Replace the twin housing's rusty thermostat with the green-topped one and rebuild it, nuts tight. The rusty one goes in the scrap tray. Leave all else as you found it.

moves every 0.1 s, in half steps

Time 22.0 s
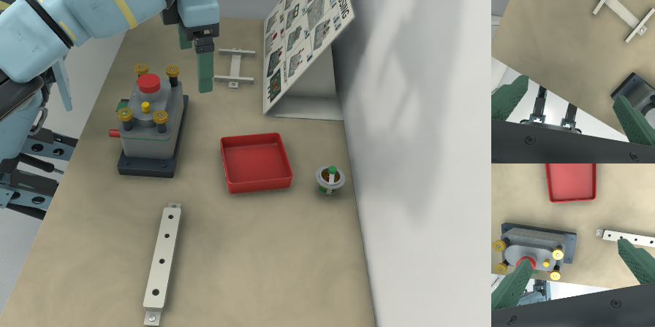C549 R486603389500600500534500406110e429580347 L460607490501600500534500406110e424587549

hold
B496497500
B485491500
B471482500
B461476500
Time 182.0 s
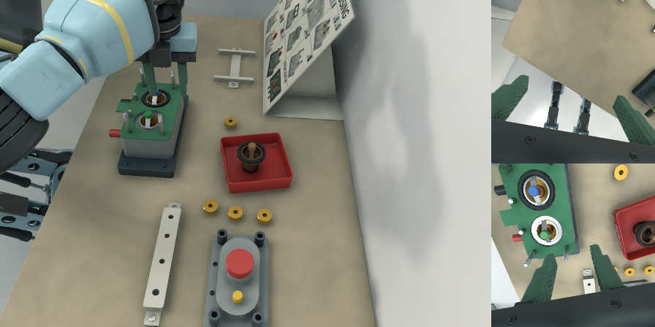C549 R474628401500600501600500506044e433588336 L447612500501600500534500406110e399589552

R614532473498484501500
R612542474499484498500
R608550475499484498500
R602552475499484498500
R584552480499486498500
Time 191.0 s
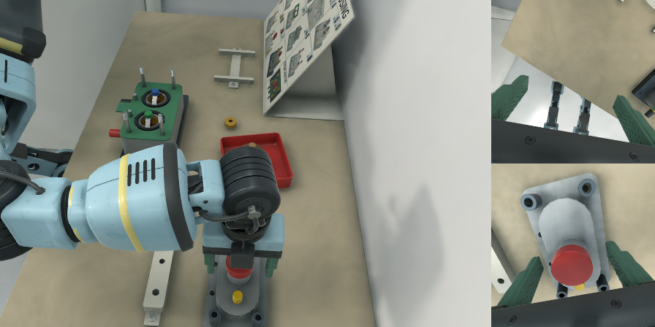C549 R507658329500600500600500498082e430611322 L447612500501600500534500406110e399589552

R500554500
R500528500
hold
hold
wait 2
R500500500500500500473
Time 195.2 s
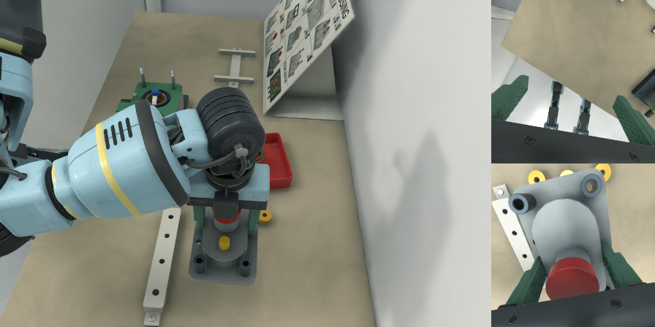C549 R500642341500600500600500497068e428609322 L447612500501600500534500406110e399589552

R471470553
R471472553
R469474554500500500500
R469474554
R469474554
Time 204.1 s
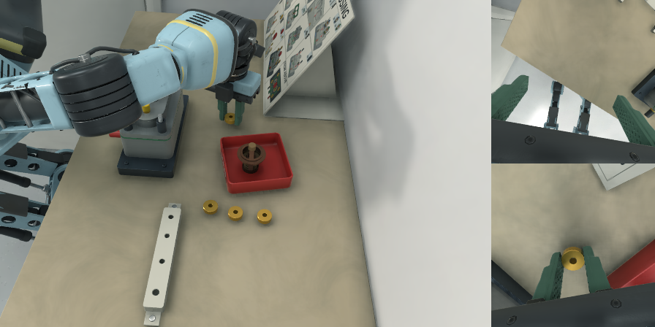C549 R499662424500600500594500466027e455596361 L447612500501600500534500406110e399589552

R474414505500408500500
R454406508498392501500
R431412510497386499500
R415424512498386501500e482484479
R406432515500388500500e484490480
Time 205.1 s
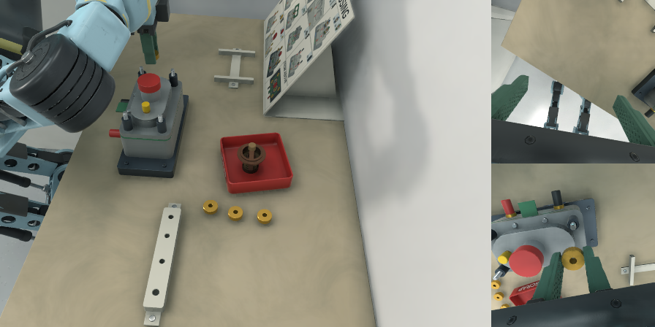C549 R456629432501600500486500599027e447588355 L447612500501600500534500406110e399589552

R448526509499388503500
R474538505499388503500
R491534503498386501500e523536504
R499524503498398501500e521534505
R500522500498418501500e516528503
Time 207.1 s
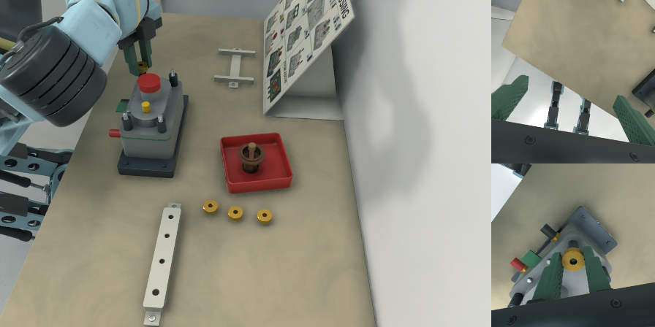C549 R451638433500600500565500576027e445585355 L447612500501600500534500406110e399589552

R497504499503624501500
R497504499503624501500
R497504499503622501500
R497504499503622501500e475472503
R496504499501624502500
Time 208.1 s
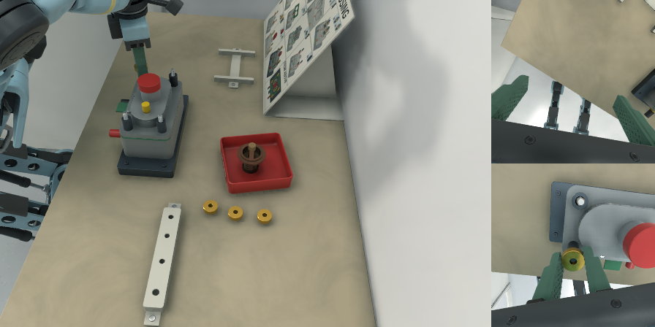C549 R452638432501600500520500402027e430567359 L447612500501600500534500406110e399589552

R494504500503620503500e478480510
R494504500503618503500e489492506
R494504500503618503500e498500501
R494504502501618504500e503502501
R496502501501618502500e503500501
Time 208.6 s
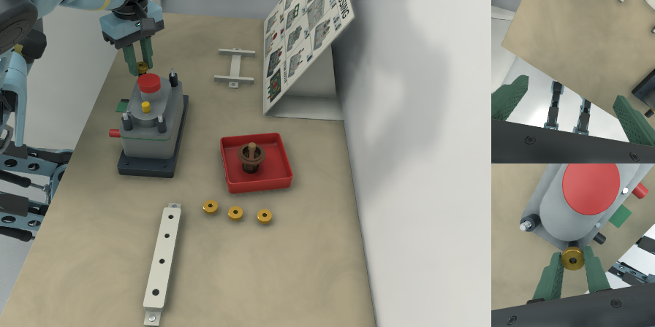C549 R452638432501600500431500428026e427565360 L447612500501600500534500406110e399589552

R496502499503616501500e502502499
R496502499503584501500e499500498
R496502499503538501500
hold
R496502499500504500500
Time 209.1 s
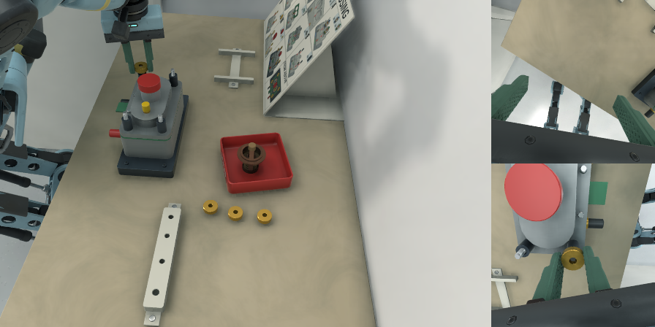C549 R452638432500600500403500478026e427565360 L447612500501600500534500406110e399589552

hold
R496502499500500500510
R494504500500466500508e538536482
R497502499500420500500e564566470
R504502499500392500500
R502500499498382501500e538542488
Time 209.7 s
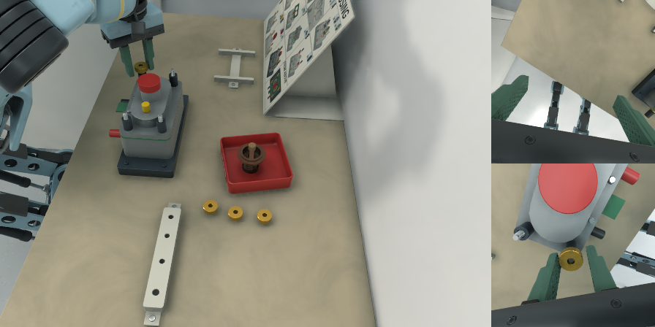C549 R451639432500600500425500434034e436574356 L447612500501600500534500406110e399589552

R500498500497380499500
R502500499497380499500
R502502499498380501500e526534495
R500500500498380501500
R500500500500380500500e524534495
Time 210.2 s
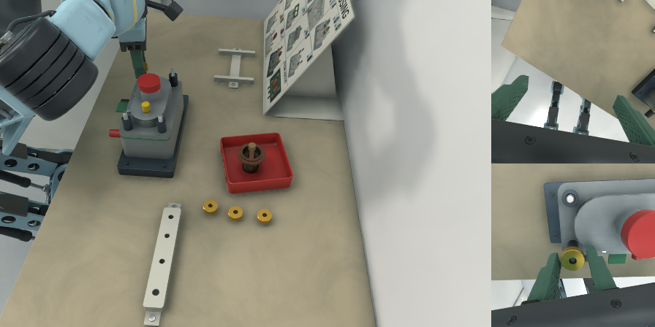C549 R451639432500600500527500404034e443583355 L447612500501600500534500406110e399589552

R500500500499380498500
R500502500497386499500
R500502500497392499500
R500500500498392501500
R500500500498386501500
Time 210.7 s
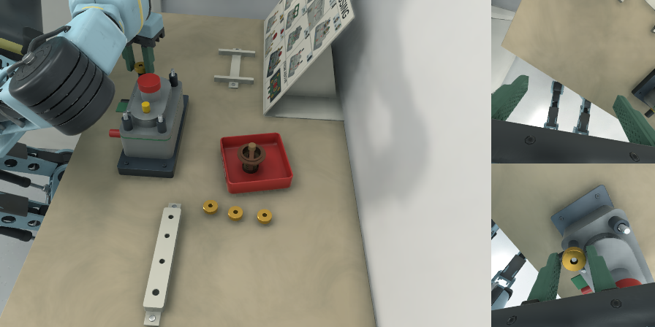C549 R451639432500600500597500476034e448589354 L447612500501600500534500406110e399589552

R500500500497382499500e518526504
R500500500497380499500
R500502500498380501500
R500500500498380501500e515524505
R500500500497380499500
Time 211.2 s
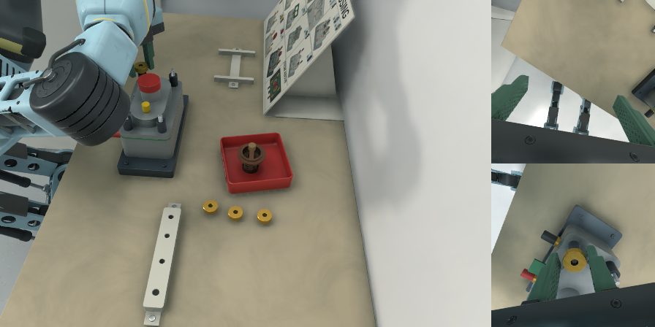C549 R451639433500600500565500576034e452595355 L447612500501600500534500406110e399589552

R500500500497380499500e516528503
R500500500498380501500
R502502499498380501500e515528505
R500500500498380501500
R500500500498380501500e513524506
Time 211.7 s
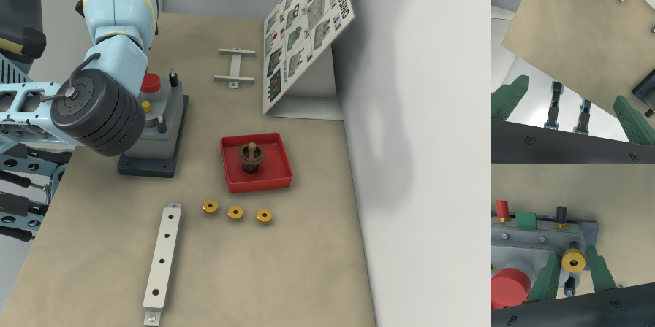C549 R451639432500600500460500592034e456601357 L447612500501600500534500406110e399589552

R500500500500402500500
R500502500500448500500
hold
hold
R502500499500550500466e486474492
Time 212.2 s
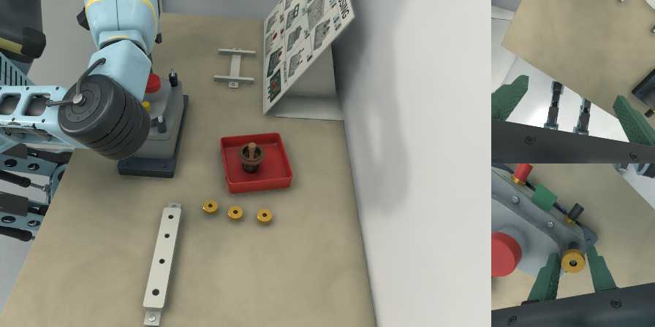C549 R451639432500600500424500565034e457604357 L447612500501600500534500406110e399589552

R502500499502600499500
R502498499502620499500
R502498499502620499500e488478496
R502498499502620499500
R502498499502622499500
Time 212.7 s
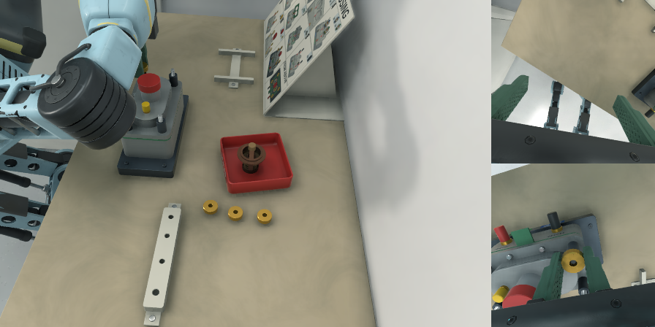C549 R451639433500600499516501599026e452596356 L447612500501600500534500406110e399589552

R501498497502622499500e485476493
R501498497502620499500
R501498497502620499500
R501498497502620499500e483478495
R501498497502614499500
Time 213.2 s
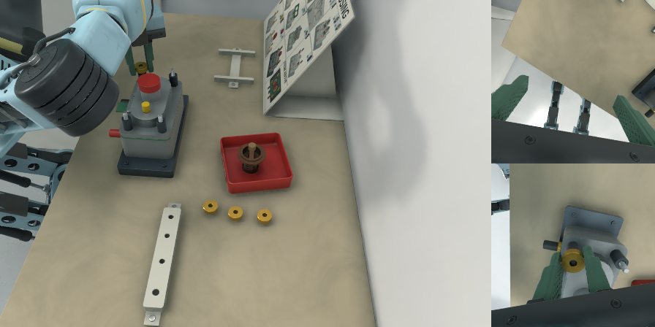C549 R451639433499600500596501529026e448589355 L447612500501600500534500406110e399589552

R501498497502608499500e490488497
R501498497502610499500
R499498498502616499500e485478499
R499498498500620500500
R499498498501620502500
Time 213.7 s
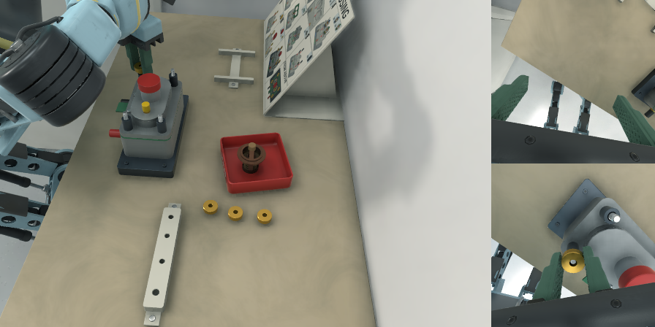C549 R451639433500600500572500431026e444583355 L447612500501600500534500406110e399589552

R499498498502620499500e477472500
R499498498502620499500
R497498499503620501500
R497498499503620501500e474470505
R497498499503620501500
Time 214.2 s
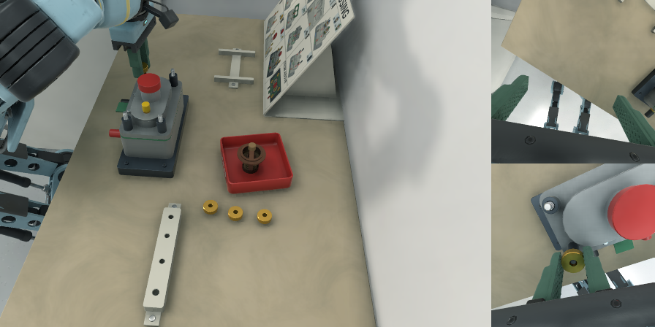C549 R452639432500600500481500402026e438575356 L447612500501600500534500406110e399589552

R498498501503620501500
R498498501502620499500
R498498501502618499500
R498496501502584499500e474476510
R498496501502538499500
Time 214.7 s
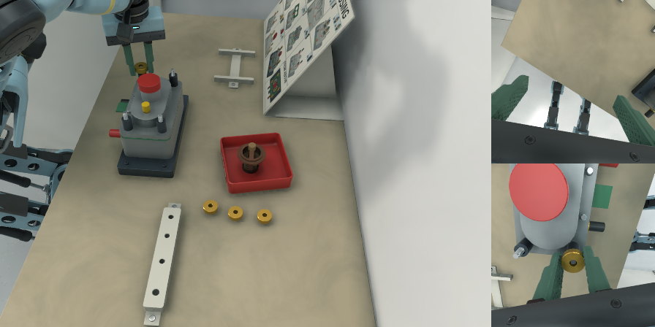C549 R452639432500600500404500471026e429566360 L447612500501600500534500406110e399589552

hold
hold
R498496501499450498510e525524487
R498496501499400498508
R502500499500380500500
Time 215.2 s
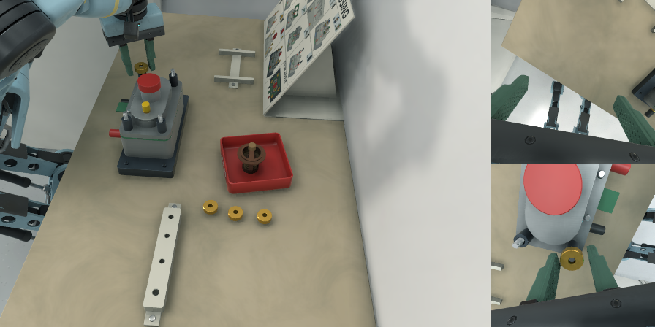C549 R451639432500600500410500456036e433570357 L447612500501600500534500406110e399589552

R502502499498380501500
R500502500497380499500e533538490
R500500500497380499500
R502502499498382501500
R502500499498382501500e526534495
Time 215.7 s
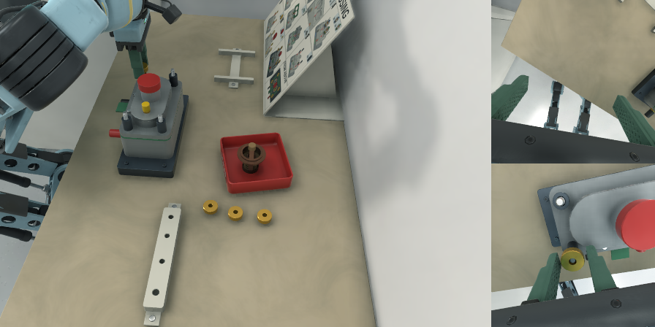C549 R451639432500600500511500401034e441579355 L447612500501600500534500406110e399589552

R500500500498380501500
R500500500500380500500
R500500500500380500500e521528499
R500502500497380499500
R500502500497380499500e520528503
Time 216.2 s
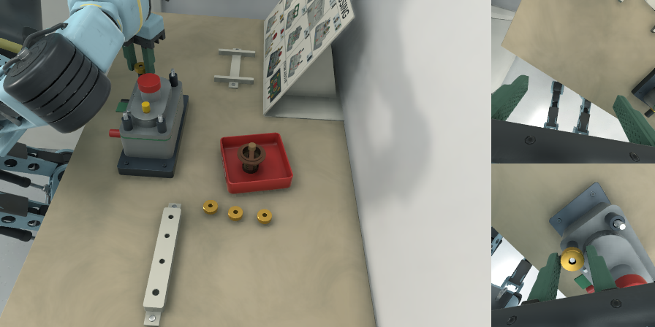C549 R451639432500600500594500467034e447587354 L447612500501600500534500406110e399589552

R500500500497380499500
R500500500498380501500e518528504
R500500500498380501500
R500502500497382499500
R500500500497382499500e514522503
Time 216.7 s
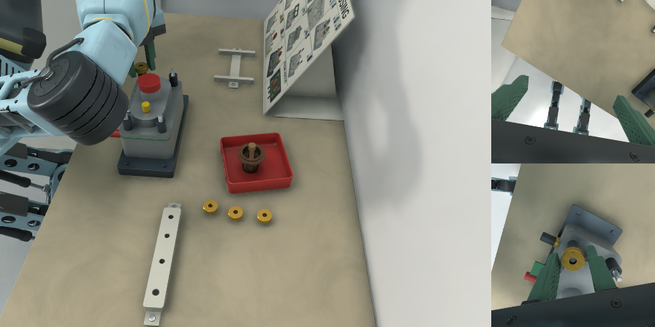C549 R451639432500600500572500570034e451594355 L447612500501600500534500406110e399589552

R500500500498380501500
R502500499498380501500e515526505
R500500500500380500500
R500502500498380501500e515528505
R500500500497380499500
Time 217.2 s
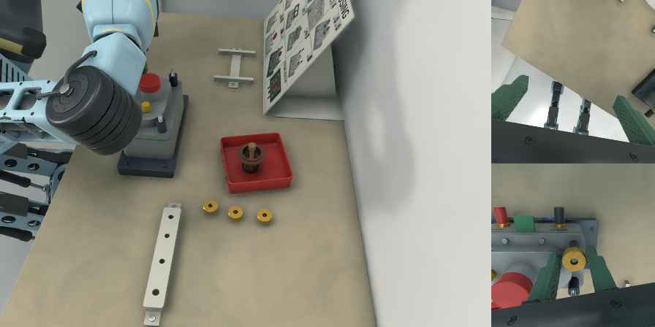C549 R451639432500600500469500595034e455601356 L447612500501600500534500406110e399589552

R500500500497388499500e513524506
R500500500500430500500
R500502500500474500500
hold
hold
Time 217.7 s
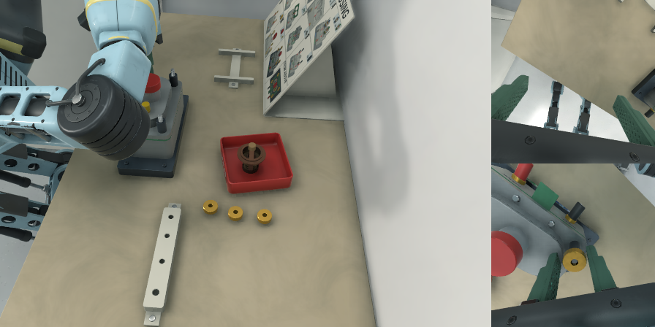C549 R451639432500600500424500565034e457604357 L447612500501600500534500406110e399589552

R500500500501550502466e484470491
R500500500503600501500
R500498500502620499500e481466490
R501498497502620499500
R499498498502620499500e488478496
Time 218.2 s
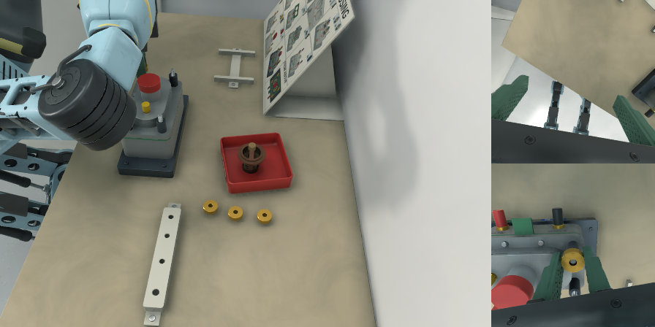C549 R451639433500600500494500600026e452596356 L447612500501600500534500406110e399589552

R499498498502620499500
R499498498503620501500
R499498498503620501500e483476495
R499498498502620499500
R499498498500620500500e485478499
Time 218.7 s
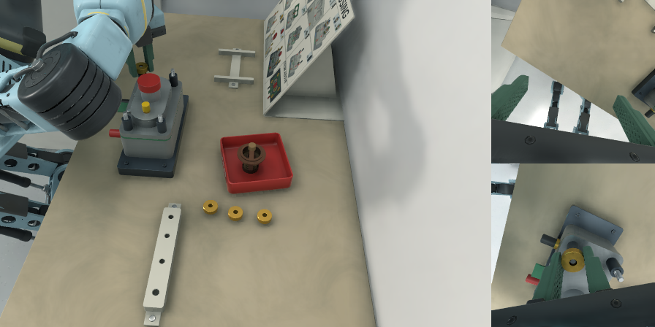C549 R451639433499600500581500559026e448590355 L447612500501600500534500406110e399589552

R500498500502614499500e491486499
R500498500502608499500
R500498500502608499500e485478499
R500498500500616500500
R500498500503620501500e481476501
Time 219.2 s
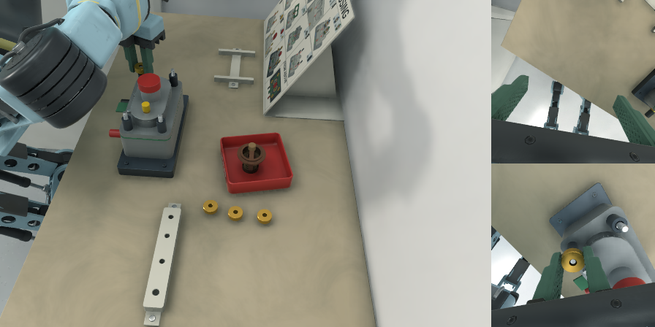C549 R451639432500600500591500459026e445584355 L447612500501600500534500406110e399589552

R500496500502620499500
R500496500503618501500
R500496500503620501500e475470503
R500496500502620499500
R500496500502620499500
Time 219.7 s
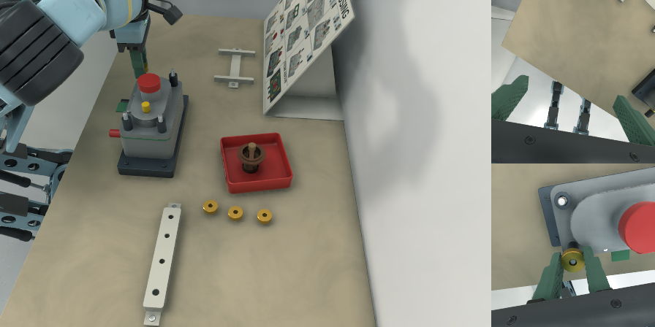C549 R451639432500600500492500400026e438576356 L447612500501600500534500406110e399589552

R500496500502620499500
R500496500502620499500e469468509
R498496501502620499500
R498496501502618499500
R498496501502584499500
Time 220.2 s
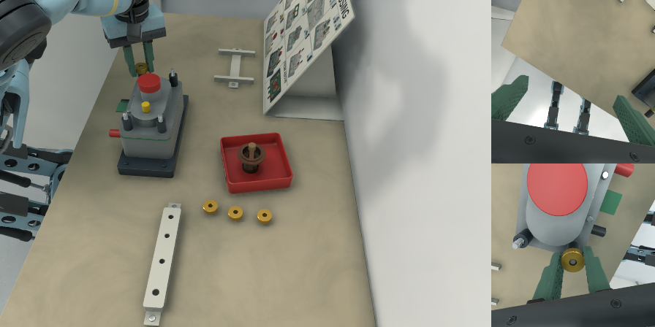C549 R452640432500600499407500463026e430566360 L447612500501600500534500406110e399589552

R498496501502536499500
hold
hold
R498498501499450498510e547546476
R499496498499402498508e567570467
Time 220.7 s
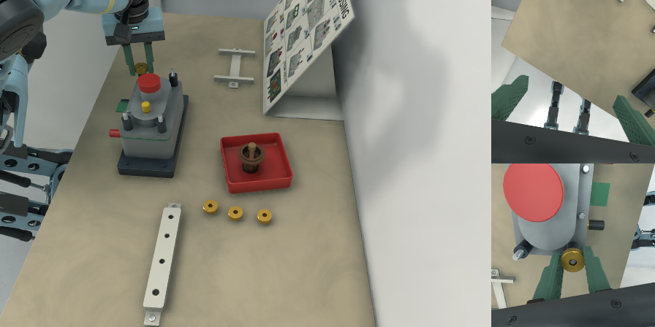C549 R451639433500600500406500466032e432568359 L447612500501600500534500406110e399589552

R503498497500382500500
R502502499498380501500e534540489
R500502500497380499500
R500502500499380498500
R500500500498380501500e526532495
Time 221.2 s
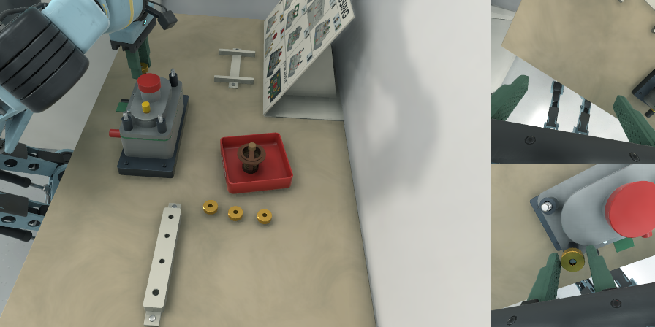C549 R451639432501600500489500401034e441580355 L447612500501600500534500406110e399589552

R500500500498380501500
R500500500498380501500e523532498
R500500500497380499500
R502502499497386499500
R500500500498392501500
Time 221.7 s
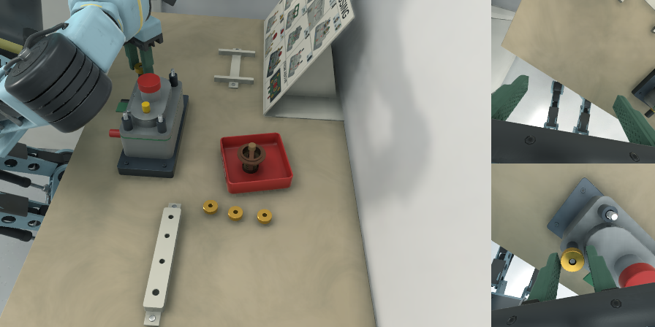C549 R451639432500600500583500445034e447587355 L447612500501600500534500406110e399589552

R500500500498392501500
R500500500500386500500
R500502500500382500500e518528502
R500500500497380499500
R500500500497380499500e517524505
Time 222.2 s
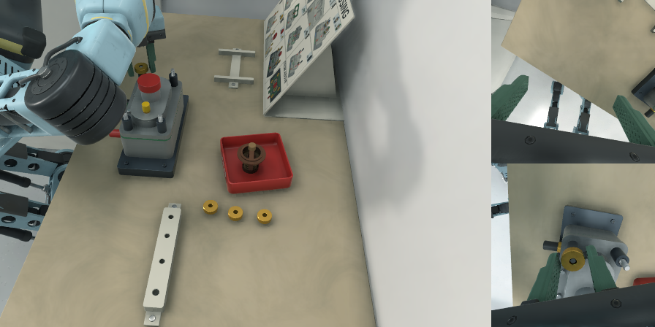C549 R451639432499600500593500536034e451593355 L447612500501600500534500406110e399589552

R500500500497380499500
R500502500498380501500e514526503
R500500500498380501500
R500500500498380501500e515526505
R500500500499380498500
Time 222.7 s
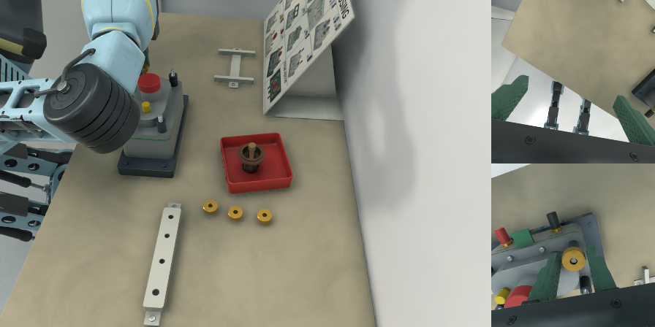C549 R451639432500600500498500600034e454599356 L447612500501600500534500406110e399589552

R500502500500380500500e511522507
R502500499497380499500e513526506
R500500500497380499500
R500500500498382501500e512524509
R500500500498416501500
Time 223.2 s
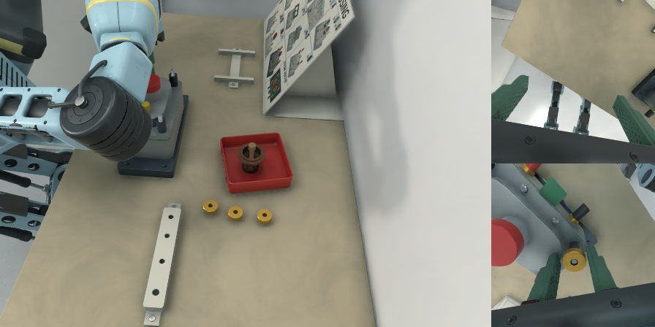C549 R451639432500600500415500552034e457606358 L447612500501600500534500406110e399589552

R500502500500462500500
hold
hold
R500500500500550500466
R498500501500600500500
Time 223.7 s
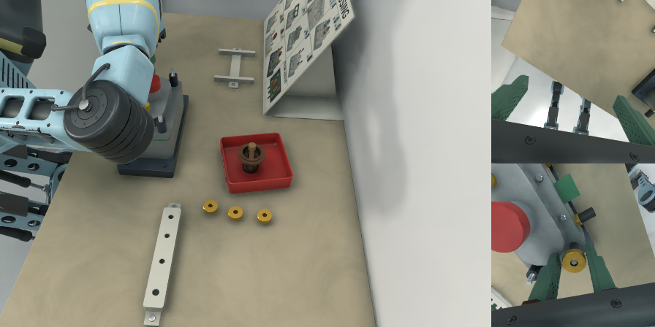C549 R451639432500600500408500539028e457606358 L447612500501600500534500406110e399589552

R500498500502620499500
R502498499502620499500e485472488
R502498499502620499500
R502498499502620499500e489480493
R502498499502620499500
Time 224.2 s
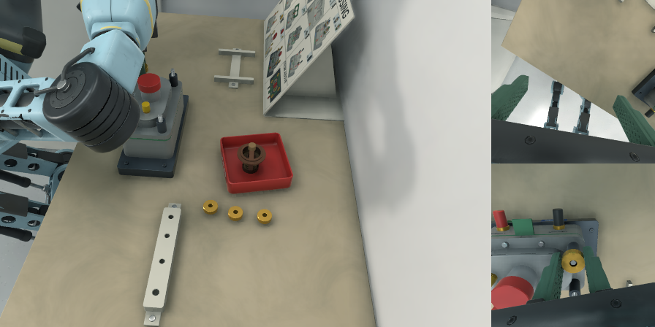C549 R451639433500600499494501600027e454598356 L447612500501600500534500406110e399589552

R502498499502622499500
R501498497504622499500e485478493
R501498497504620499500
R501498497502620499500
R501498497502620499500e483476495
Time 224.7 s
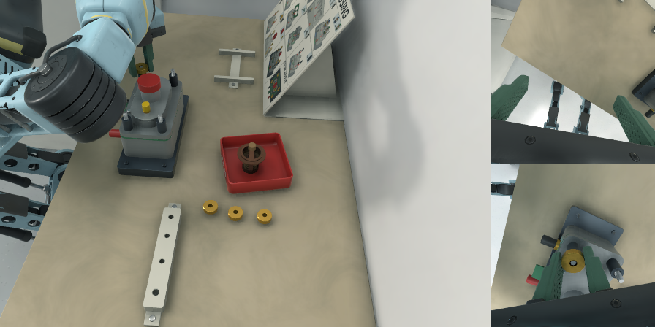C549 R451640433499600500587501549027e450591355 L447612500501600500534500406110e399589552

R501498497502620499500
R499498496502620499500e484478497
R499498496500620500500
R499498496500620500500
R499498496500620500500e478472499
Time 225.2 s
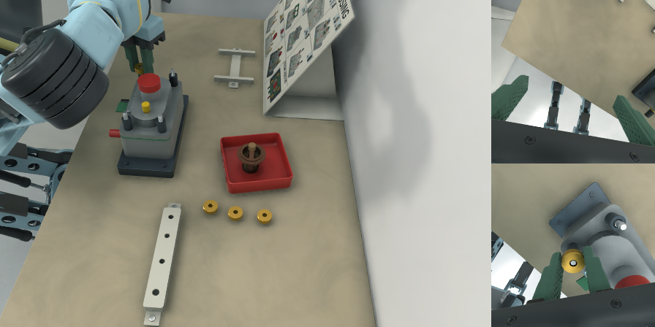C549 R451640433500600500582500443027e445585355 L447612500501600500534500406110e399589552

R497498497503620501500
R497498499503620501500
R497498499503620501500e476468505
R496498499503620501500
R496498500503618501500
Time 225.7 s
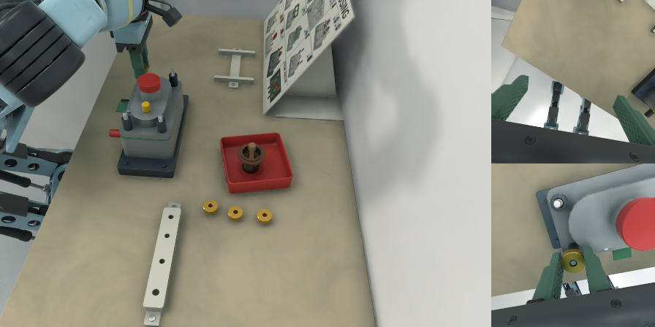C549 R452640432500600500496500400027e439576356 L447612500501600500534500406110e399589552

R496498500503620501500e470468507
R496498500503620501500
R496498501503620501500
R496498501502612499500
R496498501502570499500
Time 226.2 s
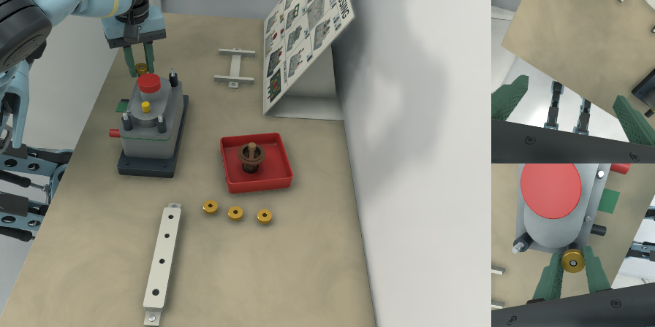C549 R452640432500600500405500468027e430567359 L447612500501600500534500406110e399589552

R496498501502526499500
hold
hold
R496498501500450500510e529528487
R496498501499400498507
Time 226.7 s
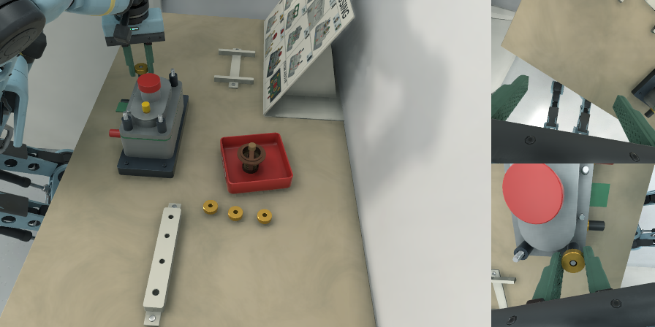C549 R451640432500600500406500467031e431568359 L447612500501600500534500406110e399589552

R500498500499378498500
R500500500497378499500e536540489
R500500500497380499500
R502502499498382501500
R502500499498382501500e528534494
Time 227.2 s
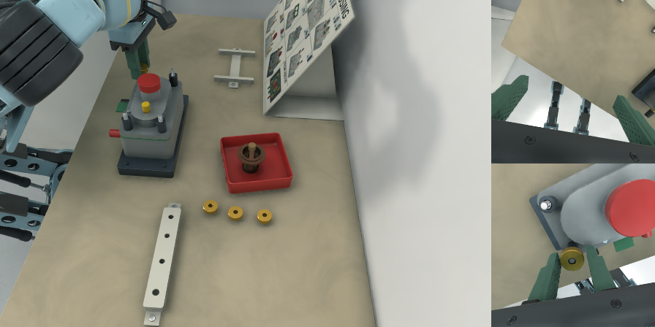C549 R451639432500600500489500401034e440578355 L447612500501600500534500406110e399589552

R500500500498380501500
R500500500498380501500
R500500500498380501500e521530499
R500502500499380498500
R500502500499380498500e521530499
